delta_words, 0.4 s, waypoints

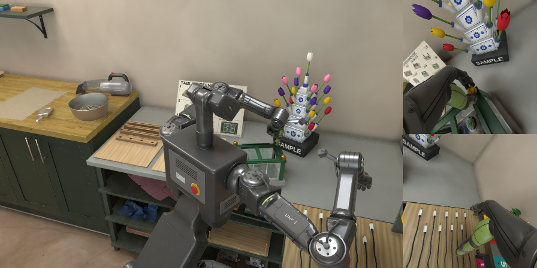R 515 811 899, 0 100 0, 74 0 67, 96, tips 15 -12 123, 21 106 124, 4 106 125, -13 107 122, -28 104 102. L 361 901 1370, 0 100 0, -12 0 -99, 19, tips 16 -30 124, 24 -65 125, 6 -64 124, -10 -40 64, -22 -39 58. Base. Camera 1065, -1 53 85, 100 1 0

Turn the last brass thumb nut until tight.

R right 0 tipaway 0t500500500 L right 0 cw 29 close 16t499496499i499504499m500502500r500499497l501499498 B501500501
